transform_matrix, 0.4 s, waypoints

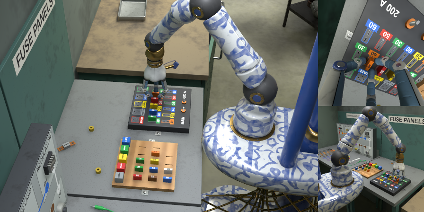R 446 -163 48, -2 2 -100, -11 99 2, 25, tips 0 -22 146, 17 10 146, -17 10 146. Base. Camera 181 1155 1212, 14 -72 -68, -98 -20 1
matrix: -0.993 -0.113 -0.023 0.446 -0.113 0.993 0.016 -0.163 0.021 0.019 -1.000 0.048; gripper: 0.025; thumb: 0.000 -0.022 0.146; index: 0.017 0.010 0.146; middle: -0.017 0.010 0.146
base: 0.000 0.000 0.000

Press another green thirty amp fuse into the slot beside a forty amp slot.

matrix: -0.993 -0.113 -0.023 0.446 -0.113 0.993 0.016 -0.163 0.021 0.019 -1.000 0.056; gripper: 0.027; thumb: 0.000 -0.021 0.147; index: 0.018 0.011 0.147; middle: -0.018 0.010 0.146
